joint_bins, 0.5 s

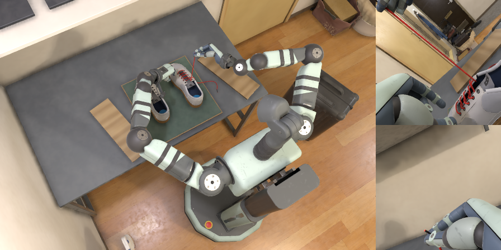R joints 118 46 79 124 34 39 31, 548 -27 1096, 41 87 -26, 90 -43 0, 0, tips 12 36 105, 14 46 106, 5 38 54, -8 36 48. L joints 110 35 62 81 18 -36 -90, 582 68 932, 5 -29 -95, -27 92 -30, 9, tips 13 -24 105, 13 -54 105, 5 -36 62, -8 -34 55. Torso joints 640. Base. Camera -35 455 2260, 26 -23 -94, -52 -85 6

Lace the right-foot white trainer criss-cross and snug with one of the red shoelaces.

130 127 129 127 131 126 130 0 128 128 128 128 128 128 128 128 128 128 128 128 128 128 128 128 128 128 128 27 128 128 128 128 128 128 128 128 128 128 128 128 128 128 128 128
